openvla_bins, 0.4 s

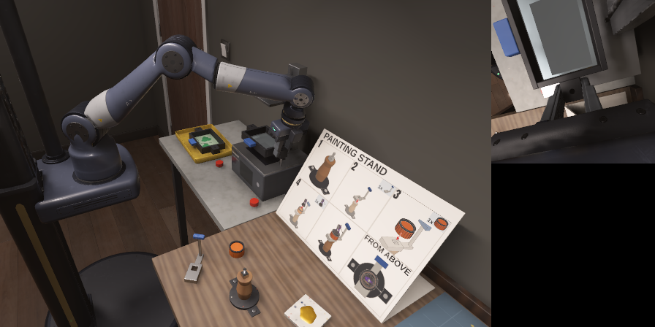R 114 -39 1045, -15 69 71, 87 -26 43, 28. Base. Camera 699, 2 -84 -54

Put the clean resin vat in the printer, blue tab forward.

128 129 129 128 128 128 42 128 128 128
